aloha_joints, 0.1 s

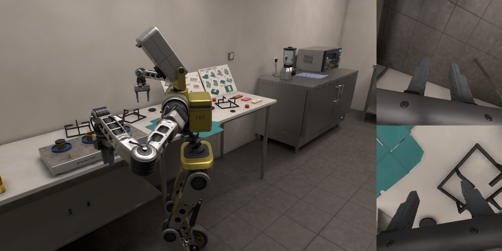R joints 83 93 -75 78 -91 98 -122, 323 -617 161, 0 0 -100, 96 28 0, 66. L joints 57 72 -43 127 92 -108 102, 331 299 162, 0 0 -100, -77 63 0, 30. Torso joints 432. Base. Camera -4 1254 702, 0 -93 -37, -100 1 -3
[0.993, 1.258, -0.746, 2.224, 1.599, -1.888, 1.786, 0.27, 1.451, 1.628, -1.310, 1.356, -1.595, 1.707, -2.126, 0.60, 0.432, 0.000, 0.000, 0.000]

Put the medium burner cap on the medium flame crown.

[0.992, 1.260, -0.745, 2.225, 1.598, -1.885, 1.785, 0.27, 1.451, 1.623, -1.309, 1.353, -1.597, 1.709, -2.126, 0.60, 0.432, 0.000, 0.000, -0.081]
